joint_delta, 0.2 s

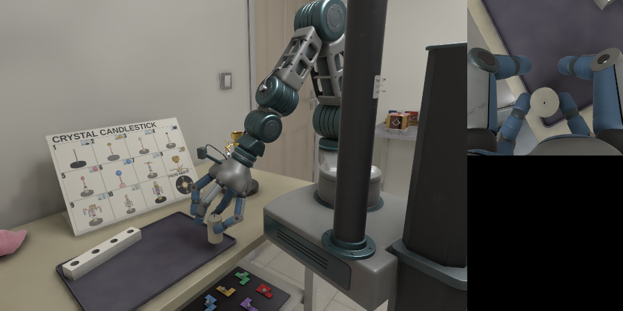R joints 43 -132 13 138 7 -7 145, 233 297 91, 14 57 -81, 55 -72 -42, 53, tips 0 -36 157, 35 0 156, 0 37 157, -37 0 157. Torso joints 577. Base. Camera -323 558 421, 82 -51 -28, -54 -84 -4

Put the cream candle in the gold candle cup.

R521487412485523618526497t500499500i500500500m500497499r503500500 B500500500
